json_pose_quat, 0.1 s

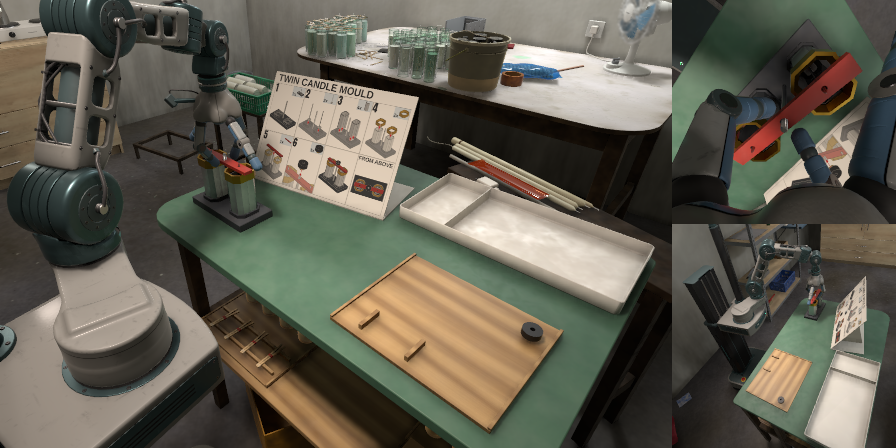R 517 269 148, 1 -1 -100, 99 -13 1, 32, tips 0 -26 158, 124 0 139, 0 25 157, -124 0 138. Base. Camera -123 -501 602, 68 48 -55, 58 -82 0
{"arm": {"position": [0.517, 0.269, 0.148], "rotation": [0.007, 0.751, 0.660, -0.002], "gripper": 0.032, "thumb": [0.000, -0.026, 0.158], "index": [0.124, 0.000, 0.139], "middle": [0.000, 0.025, 0.157], "ring": [-0.124, 0.000, 0.138]}, "base": [0.000, 0.000, 0.000]}

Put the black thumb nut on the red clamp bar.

{"arm": {"position": [0.517, 0.256, 0.175], "rotation": [0.006, 0.750, 0.662, 0.001], "gripper": 0.045, "thumb": [0.000, -0.033, 0.158], "middle": [0.000, 0.032, 0.157], "ring": [-0.123, 0.000, 0.138]}}
